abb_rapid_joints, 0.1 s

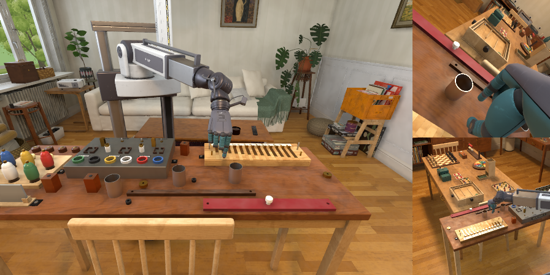R joints -23 84 142 -30 -57 53, 749 218 89, 0 -1 -100, 94 -34 1, 14, tips 15 24 122, 15 71 123, 6 36 87, -9 31 78, -18 32 70. Torso joints 706. Base. Camera 1284 -46 426, -84 31 -44, 34 94 2
MoveAbsJ [-23.0,83.7,142.3,-30.1,-57.4,53.1], vmax, fine, tool0;
g_MoveTo 14.5;
Set_thumb [15.3,24.1,122.1];
Set_index [15.3,70.9,123.2];
Set_middle [6.5,36.2,86.7];
Set_ring [-8.6,31.4,77.9];
Set_little [-18.2,32.5,70.0];
Set_torso [705.7];
Set_base [0.0,0.0,0.0];

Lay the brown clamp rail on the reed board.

MoveAbsJ [-17.0,83.9,155.8,-26.9,-54.6,46.1], vmax, fine, tool0;
Set_thumb [15.4,23.7,122.1];
Set_index [15.3,71.1,123.0];
Set_middle [6.5,35.8,86.7];
Set_ring [-8.6,31.4,77.0];
Set_little [-18.0,32.6,70.2];
Set_base [-0.2,-0.1,0.0];
